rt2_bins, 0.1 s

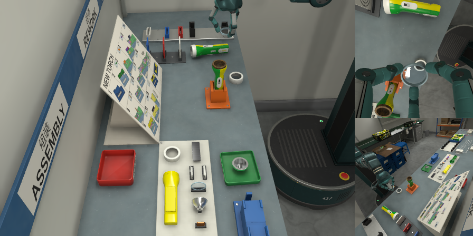R 551 22 203, 0 1 -100, -98 20 0, 46, tips 0 -30 152, 27 16 153, -28 16 152. Base. Camera 712 1149 878, 3 -70 -72, -100 0 -3

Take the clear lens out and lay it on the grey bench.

0 127 120 118 128 127 124 201 128 128 128 128 128 128 128 128 128 128 128 128
